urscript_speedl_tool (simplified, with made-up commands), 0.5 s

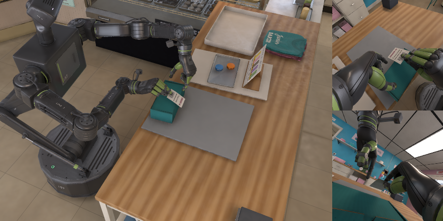R 25 979 973, 87 39 -31, 33 -92 -22, 0, tips 16 40 123, 17 51 125, 6 45 62, -10 43 56, -22 42 51. L 63 974 1041, -42 91 -5, -64 -26 72, 47, tips 15 -4 124, 15 -89 126, 7 -44 74, -10 -40 66, -21 -39 60. Base. Camera 1114, 1 75 67, 100 -1 0

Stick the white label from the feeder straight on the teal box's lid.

right: speedl(in_tool([-0.001, 0.000, 0.000, 0.00, 0.00, 0.00]), a=5)
right: rq_move(255)
right: set_thumb([0.000, 0.000, 0.000])
right: set_index([0.000, 0.000, 0.000])
right: set_middle([0.000, 0.000, 0.000])
right: set_ring([0.000, 0.000, 0.000])
right: set_little([0.000, 0.000, 0.000])
left: speedl(in_tool([0.001, 0.000, 0.000, 0.00, 0.00, 0.00]), a=5)
left: rq_move(129)
left: set_thumb([0.000, 0.000, 0.000])
left: set_index([0.000, 0.000, 0.000])
left: set_middle([0.000, 0.000, 0.000])
left: set_ring([0.000, 0.000, 0.000])
left: set_little([0.000, 0.000, 0.000])
set_base([-0.076, 0.080, 0.000])
